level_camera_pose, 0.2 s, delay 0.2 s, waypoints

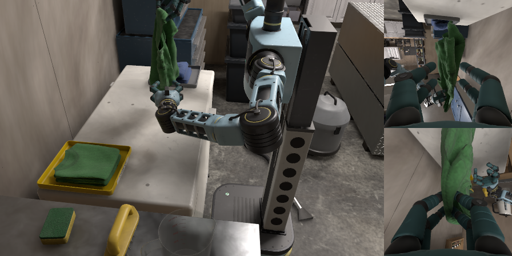R -105 330 1167, -54 71 -45, 76 19 -62, 0, tips 18 -6 132, 19 10 132, -19 9 132, -19 -8 132. L -88 541 994, -10 6 99, -99 1 -10, 42, tips 19 29 131, 19 -29 131, -19 -30 131, -19 29 131. Base. Camera 764, 1 59 81, 100 -1 0
R474582542446571455576519438000t500500500i500500500m500500500r500500500 L478635498490506599401501490042t500500500i500500500m500500500r500500500 B500500500

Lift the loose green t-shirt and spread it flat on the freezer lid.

R471581542439572468561517423001t500531478i500457466m500458466r500541465 L477636501487506599401501487042t500499500
